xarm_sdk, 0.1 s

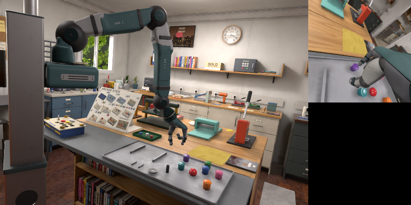R 534 -133 100, 0 0 -100, 95 -30 -1, 28, tips 15 17 124, 15 77 125, 6 44 74. Base. Camera -138 -836 452, 58 80 -16, 82 -57 9
arm.set_servo_cartesian([534.4, -132.8, 100.2, -179.7, -0.1, 72.4])
arm.set_gripper_position(252)
arm.move_thumb(15.4, 16.7, 124.2)
arm.move_index(15.3, 76.6, 125.2)
arm.move_middle(6.3, 43.8, 74.2)
base.move(0.0, 0.0, 0.0)

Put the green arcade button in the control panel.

arm.set_servo_cartesian([560.2, -181.6, 99.2, -179.7, -0.1, 68.4])
arm.set_gripper_position(251)
arm.move_thumb(15.6, 16.8, 124.1)
arm.move_index(15.3, 77.1, 124.8)
arm.move_middle(6.3, 43.7, 74.2)
